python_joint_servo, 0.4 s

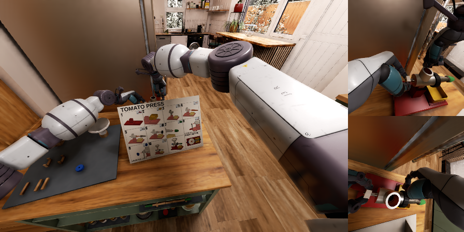R joints 123 7 -112 48 -88 85 -119, 905 -44 149, -48 -4 -88, 80 -44 -42, 0, tips 44 96 117, 41 136 150, 8 50 80. L joints 86 39 -61 81 80 -39 42, 904 81 128, -2 -72 -69, -100 4 -1, 4, tips 21 -42 152, 24 -76 154, 9 -56 78. Torso joints 448. Base. Head -10 41. Camera 215 -14 593, 75 -13 -65, -17 -99 0
right.servo_j([2.144, 0.130, -1.961, 0.842, -1.531, 1.491, -2.081])
right.gripper.move(0.000)
right.move_thumb(0.044, 0.096, 0.117)
right.move_index(0.041, 0.136, 0.150)
right.move_middle(0.008, 0.050, 0.080)
left.servo_j([1.495, 0.681, -1.062, 1.421, 1.391, -0.678, 0.740])
left.gripper.move(0.004)
left.move_thumb(0.021, -0.042, 0.152)
left.move_index(0.024, -0.076, 0.154)
left.move_middle(0.009, -0.056, 0.078)
torso.move(0.448)
base.move(0.000, 0.000, 0.000)
head.move(-0.167, 0.714)

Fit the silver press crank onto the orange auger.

right.servo_j([2.142, 0.130, -1.961, 0.841, -1.531, 1.490, -2.081])
right.move_middle(0.007, 0.050, 0.080)
left.servo_j([1.505, 0.681, -1.085, 1.423, 1.390, -0.666, 0.753])
left.gripper.move(0.000)
left.move_thumb(0.028, -0.082, 0.133)
left.move_index(0.032, -0.035, 0.133)
torso.move(0.449)
